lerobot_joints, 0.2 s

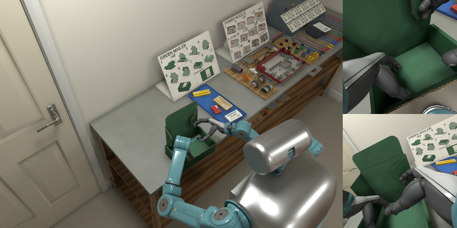R joints 15 15 -14 126 25 -58 69, 517 -86 137, 32 84 -43, 94 -35 0, 87, tips 15 -4 125, 21 98 122, 4 97 125. L joints 56 13 -52 93 40 -91 62, 502 9 34, -35 -28 -90, -93 1 36, 73, tips 14 -3 124, 21 -91 125, 4 -89 125. Torso joints 272. Base. Camera -58 605 1336, 49 -42 -76, -66 -76 0
{"right_j1.pos": 15.4, "right_j2.pos": 14.6, "right_j3.pos": -13.7, "right_j4.pos": 125.8, "right_j5.pos": 25.0, "right_j6.pos": -57.7, "right_j7.pos": 69.5, "right_grip.pos": 90, "right_thumb_x.pos": 14.9, "right_thumb_y.pos": -4.0, "right_thumb_z.pos": 124.8, "right_index_x.pos": 21.4, "right_index_y.pos": 98.1, "right_index_z.pos": 122.3, "right_middle_x.pos": 4.2, "right_middle_y.pos": 97.5, "right_middle_z.pos": 125.2, "left_j1.pos": 55.9, "left_j2.pos": 13.3, "left_j3.pos": -51.6, "left_j4.pos": 92.7, "left_j5.pos": 39.7, "left_j6.pos": -90.8, "left_j7.pos": 62.3, "left_grip.pos": 76, "left_thumb_x.pos": 14.2, "left_thumb_y.pos": -2.6, "left_thumb_z.pos": 124.3, "left_index_x.pos": 21.4, "left_index_y.pos": -90.9, "left_index_z.pos": 125.2, "left_middle_x.pos": 4.0, "left_middle_y.pos": -89.4, "left_middle_z.pos": 124.7, "t1.pos": 271.6, "forward.pos": 0.0, "left.pos": 0.0, "turn_left.pos": 0.0}

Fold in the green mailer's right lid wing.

{"right_j1.pos": 18.7, "right_j2.pos": 11.0, "right_j3.pos": -18.1, "right_j4.pos": 122.3, "right_j5.pos": 13.1, "right_j6.pos": -57.8, "right_j7.pos": 77.1, "right_grip.pos": 89, "right_thumb_x.pos": 14.9, "right_thumb_y.pos": -3.9, "right_thumb_z.pos": 124.2, "right_index_x.pos": 21.7, "right_index_y.pos": 96.5, "right_index_z.pos": 124.2, "right_middle_x.pos": 4.2, "right_middle_y.pos": 97.7, "right_middle_z.pos": 124.9, "left_j1.pos": 55.1, "left_j2.pos": 13.3, "left_j3.pos": -51.6, "left_j4.pos": 90.6, "left_j5.pos": 40.5, "left_j6.pos": -90.2, "left_j7.pos": 61.6, "left_grip.pos": 90, "left_thumb_x.pos": 14.8, "left_thumb_y.pos": -1.6, "left_thumb_z.pos": 124.3, "left_index_x.pos": 21.3, "left_index_y.pos": -91.3, "left_index_z.pos": 125.2, "left_middle_x.pos": -0.7, "left_middle_y.pos": -113.9, "left_middle_z.pos": 123.8, "t1.pos": 271.2, "forward.pos": -0.1, "left.pos": -0.1, "turn_left.pos": 0.0}
